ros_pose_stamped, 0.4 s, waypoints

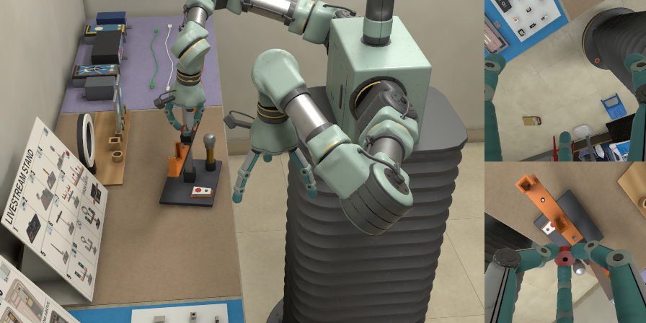R 478 -77 1049, 12 -10 -99, 16 -98 12, 18, tips 0 -17 144, 14 8 144, -16 8 145. L 303 350 1189, 0 0 -100, 0 -100 0, 142, tips 0 82 147, 71 -41 147, -71 -41 147. Base. Camera 433 1345 1959, -6 -81 -59, -100 8 -1
right_pose: {position: {x: 0.4779, y: -0.0774, z: 1.0486}, orientation: {x: 0.993, y: 0.086, z: 0.054, w: 0.054}}
right_gripper: {position: 0.0176}
right_thumb: {thumb_x: 0.0000, thumb_y: -0.0167, thumb_z: 0.1445}
right_index: {index_x: 0.0140, index_y: 0.0083, index_z: 0.1442}
right_middle: {middle_x: -0.0157, middle_y: 0.0078, middle_z: 0.1454}
left_pose: {position: {x: 0.3027, y: 0.3500, z: 1.1889}, orientation: {x: 1.000, y: 0.001, z: -0.001, w: 0.001}}
left_gripper: {position: 0.1421}
left_thumb: {thumb_x: 0.0000, thumb_y: 0.0820, thumb_z: 0.1466}
left_index: {index_x: 0.0711, index_y: -0.0410, index_z: 0.1465}
left_middle: {middle_x: -0.0711, middle_y: -0.0410, middle_z: 0.1465}
base: {forward: 0.0000, left: 0.0000, turn_left: 0.000}

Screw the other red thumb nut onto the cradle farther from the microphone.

right_pose: {position: {x: 0.4891, y: -0.1074, z: 1.0024}, orientation: {x: 0.978, y: 0.191, z: 0.063, w: 0.058}}
right_gripper: {position: 0.0189}
right_thumb: {thumb_x: 0.0000, thumb_y: 0.0093, thumb_z: 0.1282}
right_index: {index_x: -0.0186, index_y: -0.0072, index_z: 0.1184}
right_middle: {middle_x: 0.0198, middle_y: -0.0119, middle_z: 0.1154}
left_pose: {position: {x: 0.3031, y: 0.3504, z: 1.1886}, orientation: {x: 1.000, y: 0.001, z: -0.001, w: 0.001}}
base: {forward: -0.0001, left: 0.0000, turn_left: 0.000}
